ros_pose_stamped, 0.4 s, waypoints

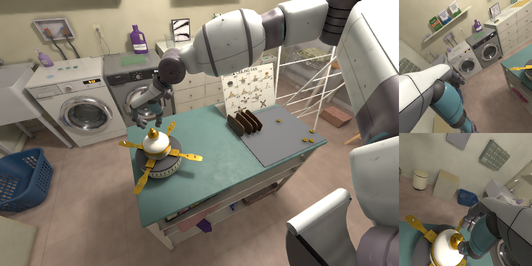R 641 -45 275, 1 1 -100, 47 88 1, 35, tips 21 30 153, 34 85 155, 9 86 154. L 455 477 558, 0 0 -100, -100 0 0, 119, tips 21 14 152, 30 -130 154, 6 -130 154. Base. Head -25 46. Camera 151 -34 685, 63 -29 -72, -42 -91 0
right_pose: {position: {x: 0.6409, y: -0.0449, z: 0.2755}, orientation: {x: 0.240, y: 0.971, z: 0.004, w: 0.002}}
right_gripper: {position: 0.0347}
right_thumb: {thumb_x: 0.0211, thumb_y: 0.0303, thumb_z: 0.1531}
right_index: {index_x: 0.0339, index_y: 0.0853, index_z: 0.1547}
right_middle: {middle_x: 0.0089, middle_y: 0.0855, middle_z: 0.1541}
left_pose: {position: {x: 0.4547, y: 0.4768, z: 0.5577}, orientation: {x: -0.707, y: 0.707, z: -0.001, w: 0.001}}
left_gripper: {position: 0.1190}
left_thumb: {thumb_x: 0.0214, thumb_y: 0.0135, thumb_z: 0.1519}
left_index: {index_x: 0.0299, index_y: -0.1296, index_z: 0.1536}
left_middle: {middle_x: 0.0058, middle_y: -0.1301, middle_z: 0.1545}
base: {forward: 0.0000, left: 0.0000, turn_left: 0.000}
head: {pan: -0.437, tilt: 0.804}

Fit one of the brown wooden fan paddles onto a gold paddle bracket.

right_pose: {position: {x: 0.6436, y: -0.0627, z: 0.2805}, orientation: {x: 0.336, y: 0.942, z: 0.005, w: 0.002}}
right_gripper: {position: 0.0175}
right_thumb: {thumb_x: 0.0211, thumb_y: 0.0409, thumb_z: 0.1531}
right_index: {index_x: 0.0339, index_y: 0.0790, index_z: 0.1547}
right_middle: {middle_x: 0.0089, middle_y: 0.0749, middle_z: 0.1541}
left_pose: {position: {x: 0.4553, y: 0.4770, z: 0.5573}, orientation: {x: -0.707, y: 0.707, z: 0.000, w: 0.001}}
base: {forward: -0.0001, left: 0.0000, turn_left: 0.000}
head: {pan: -0.436, tilt: 0.804}
